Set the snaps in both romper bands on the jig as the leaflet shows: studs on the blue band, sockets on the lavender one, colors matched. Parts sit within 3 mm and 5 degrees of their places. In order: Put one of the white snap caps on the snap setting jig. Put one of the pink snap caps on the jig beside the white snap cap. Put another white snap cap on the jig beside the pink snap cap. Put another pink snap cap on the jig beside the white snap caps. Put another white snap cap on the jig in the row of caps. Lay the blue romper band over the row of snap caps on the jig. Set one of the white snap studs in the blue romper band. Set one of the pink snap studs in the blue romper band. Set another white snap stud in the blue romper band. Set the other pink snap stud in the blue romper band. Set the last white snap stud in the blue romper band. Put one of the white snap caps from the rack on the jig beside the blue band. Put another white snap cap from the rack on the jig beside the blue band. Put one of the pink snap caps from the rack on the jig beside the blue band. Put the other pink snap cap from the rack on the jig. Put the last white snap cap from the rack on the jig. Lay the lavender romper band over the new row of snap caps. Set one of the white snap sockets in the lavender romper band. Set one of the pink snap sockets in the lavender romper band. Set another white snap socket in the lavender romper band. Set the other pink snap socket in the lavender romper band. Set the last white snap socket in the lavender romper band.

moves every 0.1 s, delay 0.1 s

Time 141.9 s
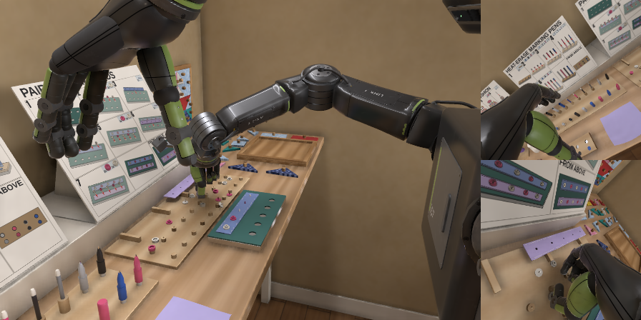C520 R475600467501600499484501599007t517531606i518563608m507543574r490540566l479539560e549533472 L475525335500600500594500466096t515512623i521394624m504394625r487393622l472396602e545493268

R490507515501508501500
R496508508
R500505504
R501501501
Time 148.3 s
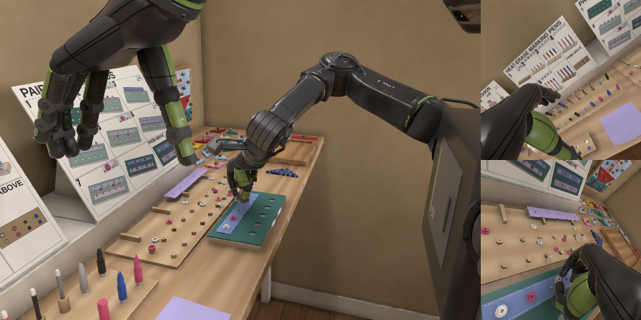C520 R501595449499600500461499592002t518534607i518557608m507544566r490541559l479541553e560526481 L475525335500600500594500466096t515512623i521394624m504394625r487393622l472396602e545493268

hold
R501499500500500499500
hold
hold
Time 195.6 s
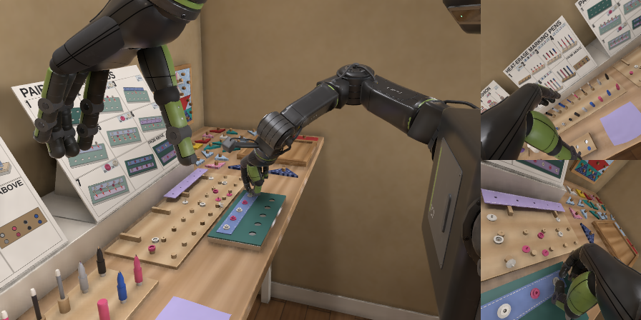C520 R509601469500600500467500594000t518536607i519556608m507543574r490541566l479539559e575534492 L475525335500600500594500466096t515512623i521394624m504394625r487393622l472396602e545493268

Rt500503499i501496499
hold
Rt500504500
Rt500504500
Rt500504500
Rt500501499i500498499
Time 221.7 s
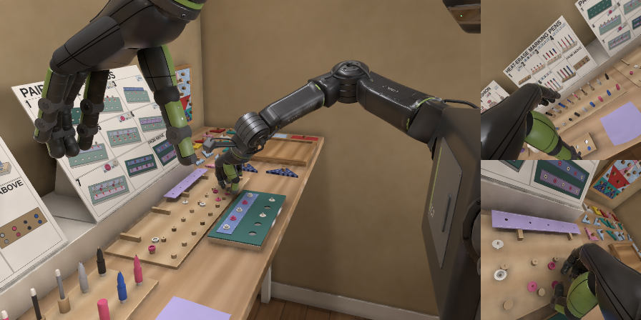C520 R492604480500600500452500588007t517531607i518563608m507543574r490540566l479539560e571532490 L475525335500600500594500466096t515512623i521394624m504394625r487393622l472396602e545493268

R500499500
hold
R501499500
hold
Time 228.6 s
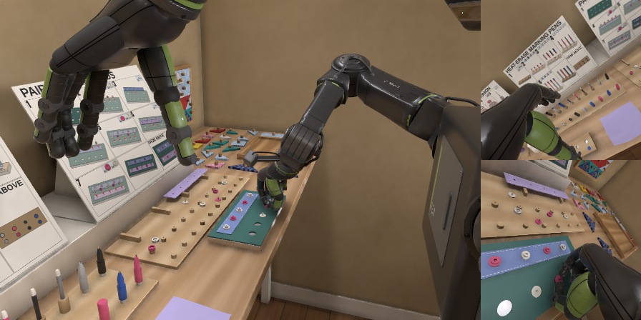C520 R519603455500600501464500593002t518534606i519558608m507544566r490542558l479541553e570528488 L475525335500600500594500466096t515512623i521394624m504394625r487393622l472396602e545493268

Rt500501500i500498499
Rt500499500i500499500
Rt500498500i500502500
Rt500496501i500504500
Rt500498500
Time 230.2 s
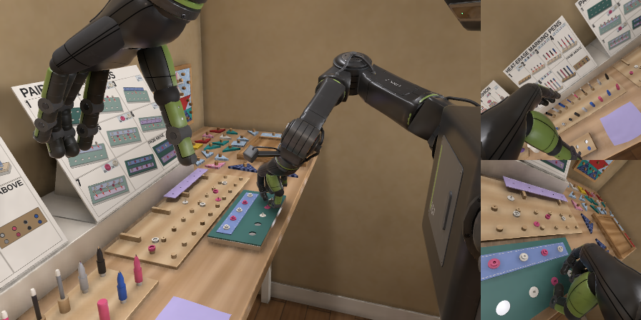C520 R519600455500600500464500593008t518531606i518563609m507543569r490542560l478541554e571527488 L475525335500600500594500466096t515512623i521394624m504394625r487393622l472396602e545493268

R501498500
Rr500500502l500500502
Rr500500502l500500502
R498498502
R492496505500499500500r500500502l500500502
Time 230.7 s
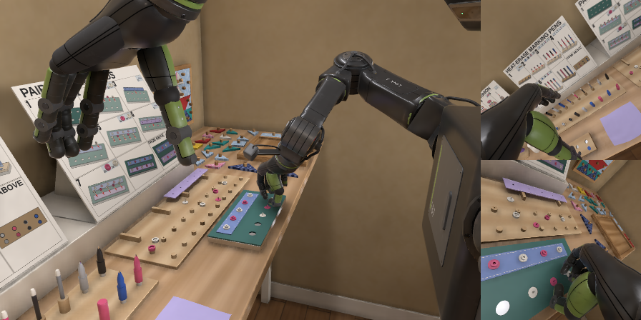C520 R519600454500600500464500593008t518531606i518563608m507544574r490542563l479539558e571527488 L475525335500600500594500466096t515512623i521394624m504394625r487393622l472396602e545493268

R483496508500498500500
R475498511500497501500m500500501
R471499513500496501500r500499501
R469499514500496500500
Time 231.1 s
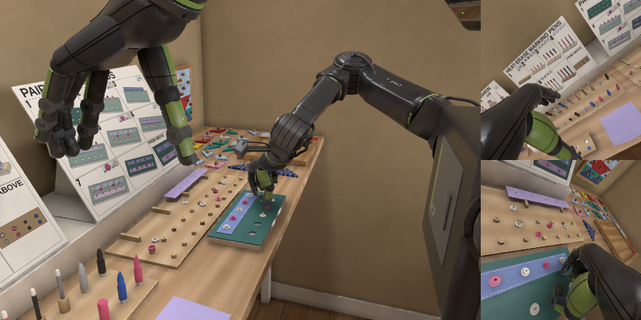C520 R512599458500600500461500592008t518531606i518563608m507544574r490542565l479539560e570527488 L475525335500600500594500466096t515512623i521394624m504394625r487393622l472396602e545493268

R469499514500496500500e492499495
R469499514500496501500r500499501
R470499514500497501500
R472502513500497501500
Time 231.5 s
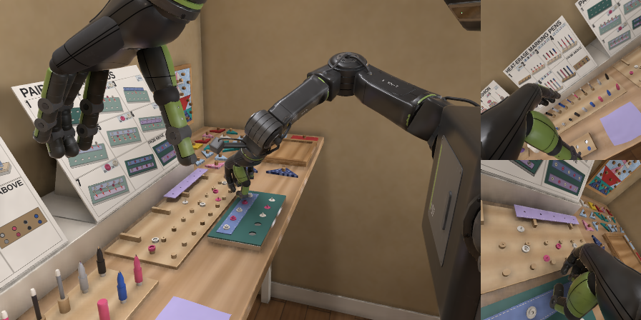C520 R498599464501600500456500590008t518531606i518563608m507544574r490540566l479539560e567527486 L475525335500600500594500466096t515512623i521394624m504394625r487393622l472396602e545493268

R479505510500497501500
R489507506
R497506503
R500502501
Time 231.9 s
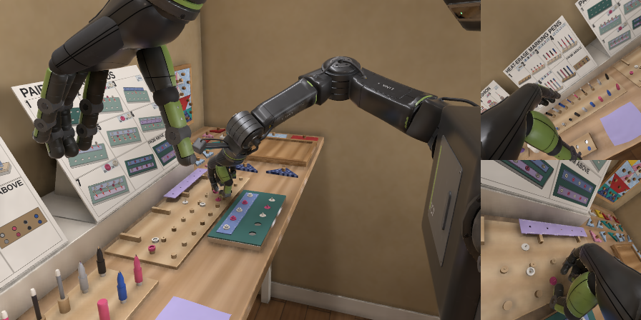C520 R488601469500600500453500588008t518531606i518563608m507544574r490540566l479539560e563530484 L475525335500600500594500466096t515512623i521394624m504394625r487393622l472396602e545493268

hold
hold
hold
R501501500
R501503499
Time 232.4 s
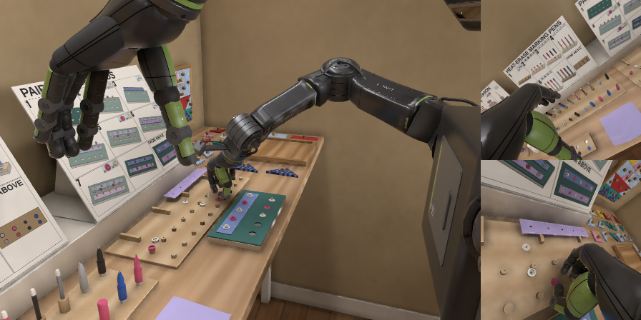C520 R488602469500600500453500588008t518531606i518563608m507544574r490540566l479539560e563530484 L475525335500600500594500466096t515512623i521394624m504394625r487393622l472396602e545493268

R501504499
R500504499
R500504499
R500504500
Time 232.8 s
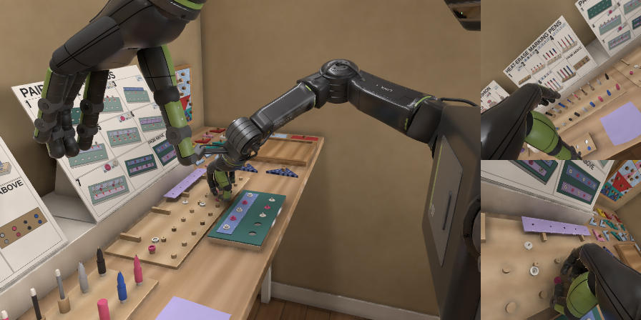C520 R488604468500600500453500588008t518531606i518563608m507544574r490540566l479539560e562531484 L475525335500600500594500466096t515512623i521394624m504394625r487393622l472396602e545493268

R500503500
R501502500
R501500500
hold
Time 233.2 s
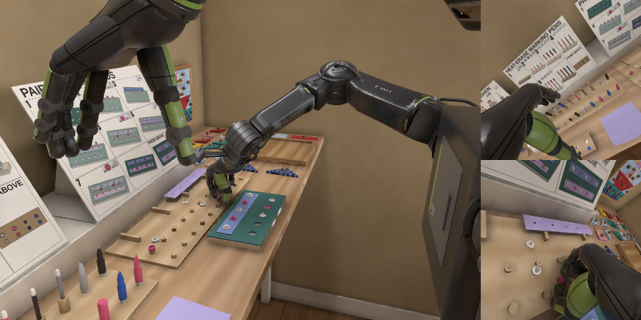C520 R487606468500600500453500588008t518531606i518563607m507544574r490540566l479539560e562532484 L475525335500600500594500466096t515512623i521394624m504394625r487393622l472396602e545493268

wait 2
R502499500
hold
R502499501
hold
Ri499500501
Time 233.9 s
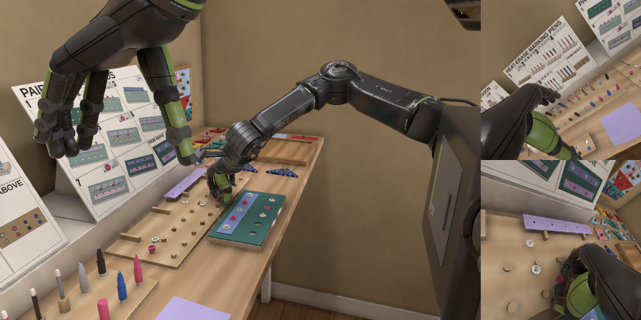C520 R488606469500600500453500588008t518531606i518563607m507544574r490540566l479539560e562532484 L475525335500600500594500466096t515512623i521394624m504394625r487393622l472396602e545493268

hold
Rt499505500i500495501
R501500500t500505500i501495500
Ri501495500
Rt500501500i500497500
Rt500499499i500498499m500500499r500500499l500500499
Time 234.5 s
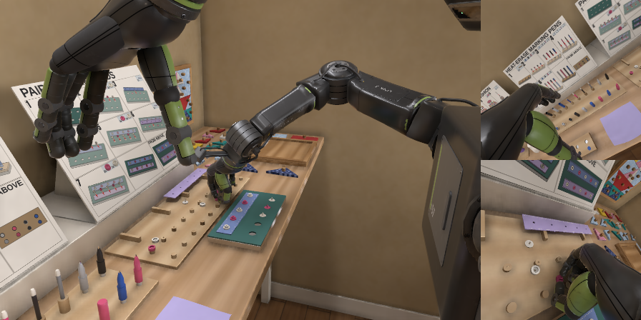C520 R488605469500600500453500588002t517534607i518559608m507544574r490540566l479539560e562532484 L475525335500600500594500466096t515512623i521394624m504394625r487393622l472396602e545493268

Rt500501498i500496498m500500497r500500497l500500497
Ri501497498l501500497
Rt501504499i501497499m500500497r500500497
Rm500500497r500500497l501501497
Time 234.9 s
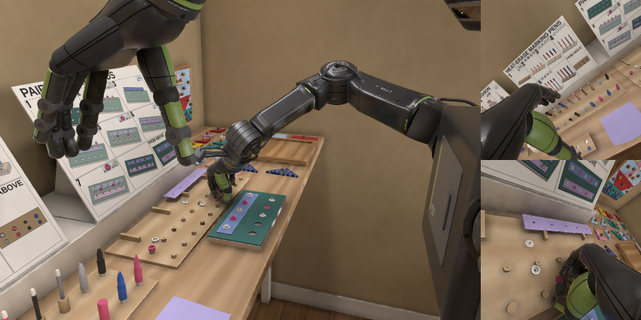C520 R488605469500600500453500588003t517533606i518558608m507544572r490540564l479539557e562532484 L475525335500600500594500466096t515512623i521394624m504394625r487393622l472396602e545493268

Ri500496499m500500497r500500497
Rt500503499m500500497r500500497
Rm500500497r500501498l500501498
hold
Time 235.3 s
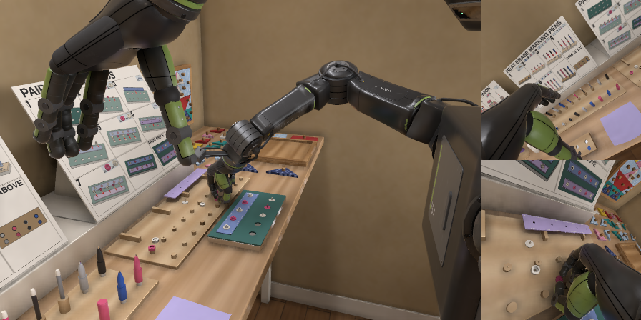C520 R488605469500600500453500588002t517534606i518558608m507544568r490540560l479540555e562532484 L475525335500600500594500466096t515512623i521394624m504394625r487393622l472396602e545493268

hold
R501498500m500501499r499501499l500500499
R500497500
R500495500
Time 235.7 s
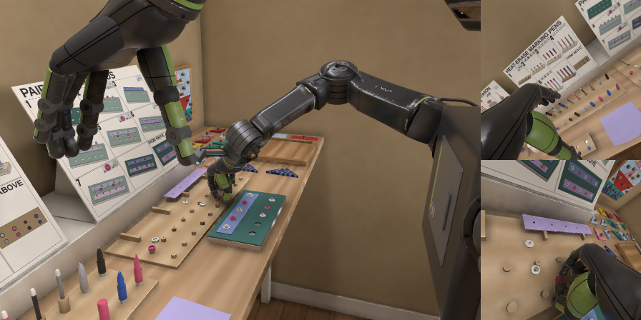C520 R488605468500600500453500588003t517533606i518558608m507544566r490541559l479541553e562532484 L475525335500600500594500466096t515512623i521394624m504394625r487393622l472396602e545493268

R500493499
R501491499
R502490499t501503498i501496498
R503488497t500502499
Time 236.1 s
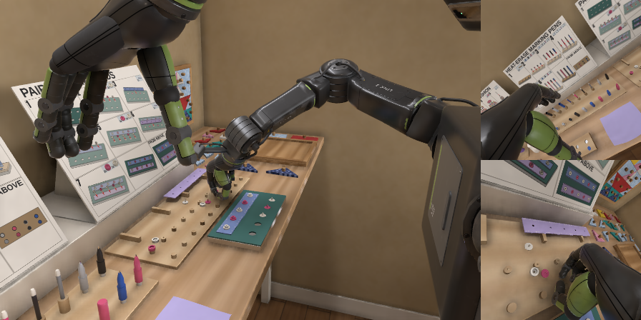C520 R488602468500600500453500588000t518536605i519555607m507545566r490541558l479541553e562531484 L475525335500600500594500466096t515512623i521394624m504394625r487393622l472396602e545493268

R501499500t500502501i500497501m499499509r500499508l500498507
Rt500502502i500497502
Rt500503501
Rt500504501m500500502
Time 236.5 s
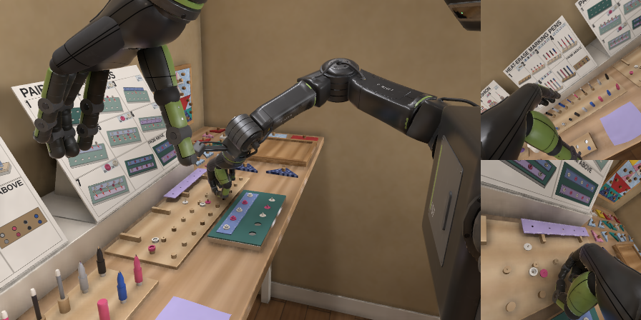C520 R488602468500600500453500588000t518538606i519552608m506543573r490540565l479539559e563530484 L475525335500600500594500466096t515512623i521394624m504394625r487393622l472396602e545493268

R501499500t499504500
Rt500501499i501498498
R499498499500498500500t500499499i500499498
R497495498500494500500t500495500i499505499
R496495498500490500500t500492501i498510500
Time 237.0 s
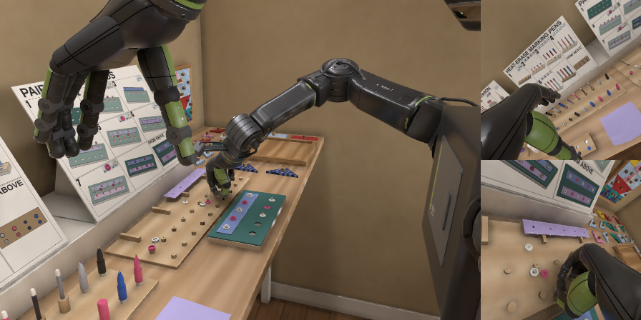C520 R487602468500600500450500587000t517539606i519552608m506543574r490540566l478539560e562530484 L475525335500600500594500466096t515512623i521394624m504394625r487393622l472396602e545493268

R497497498500486500500t500492501i499510500
R497498498500483501500t500495500
R497498498500482501500t500498499
R497499499500482500500
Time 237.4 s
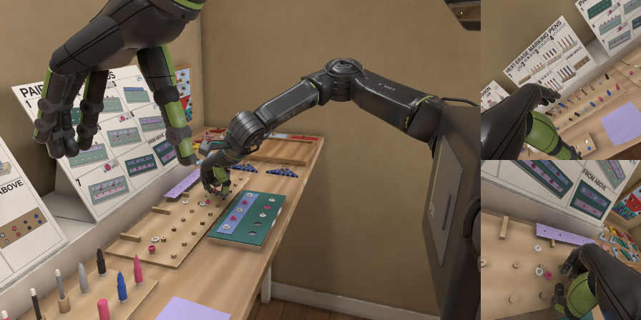C520 R485601467500600500433499574006t517531607i518562608m506543574r490540566l478539560e565530486 L475525335500600500594500466096t515512623i521394624m504394625r487393622l472396602e545493268

R497499499500483500500
R498499499500483500500
R497499498500483501500
R497498498499483501500
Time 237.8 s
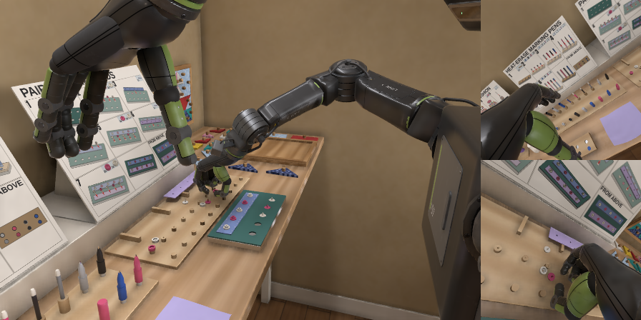C520 R483601466500600501416500554007t517531606i518563608m506543574r490540566l478539560e569531489 L475525335500600500594500466096t515512623i521394624m504394625r487393622l472396602e545493268

R497498498500483500500
R497501498500487500500
R496504498500492500500
hold
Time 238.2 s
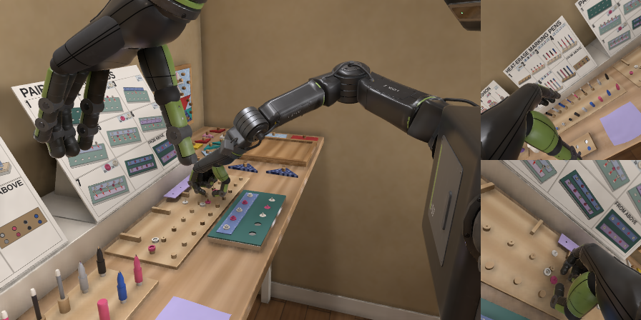C520 R482601466500600500406500534007t517531606i518563608m506543574r490540566l478539560e572533490 L475525335500600500594500466096t515512623i521394624m504394625r487393622l472396602e545493268

R499500499
hold
hold
hold
R501501500
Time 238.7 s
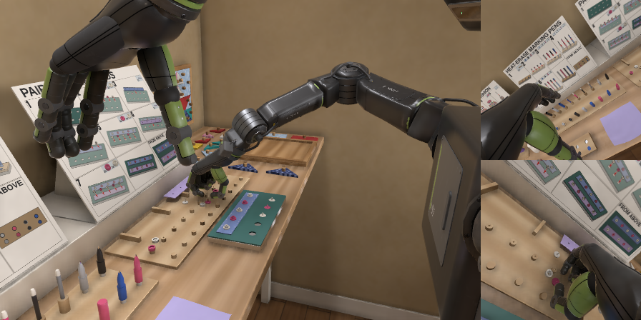C520 R481602465500600500405500533007t517531606i518563608m506543574r490540566l478539560e571533490 L475525335500600500594500466096t515512623i521394624m504394625r487393622l472396602e545493268

R501503500
R501504500
R501504500
R501505500
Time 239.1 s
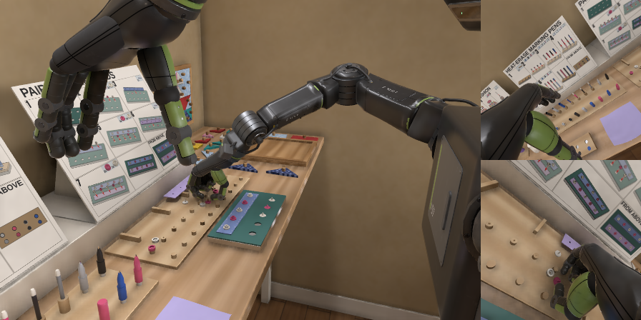C520 R481603465500600500406500533007t517531606i518563608m506543574r490540566l478539560e571534490 L475525335500600500594500466096t515512623i521394624m504394625r487393622l472396602e545493268

R501504500
R501503500
hold
hold
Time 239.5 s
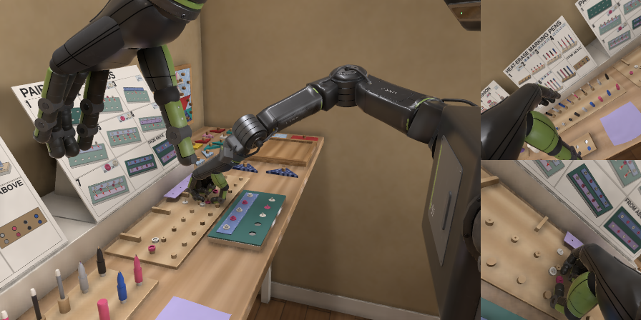C520 R481605465500600500406500533007t517531606i518563608m506543574r490540566l478539560e570535490 L475525335500600500594500466096t515512623i521394624m504394625r487393622l472396602e545493268

Rt500502500i500498500
Rt500505500i500495500
hold
Ri500495500
Rt500498500i500499500
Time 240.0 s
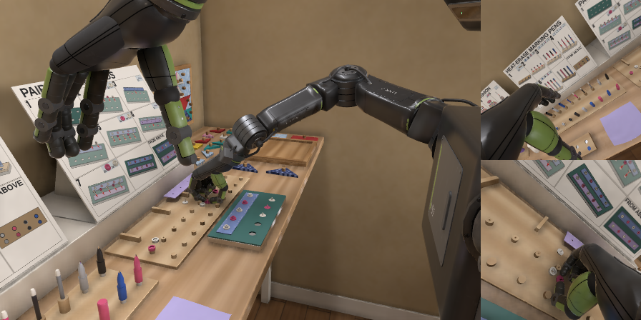C520 R481605465500600500406500533002t517534607i518559608m506543574r490540566l478539560e570535490 L475525335500600500594500466096t515512623i521394624m504394625r487393622l472396602e545493268

Rt501501498i501497498m500500498r500500498l500501498
R501500500m500500497r500500497l501500497
R501500500t500503499i500497499m500500497l501500497
R501500500i500497499m500500497r500500497l501501497
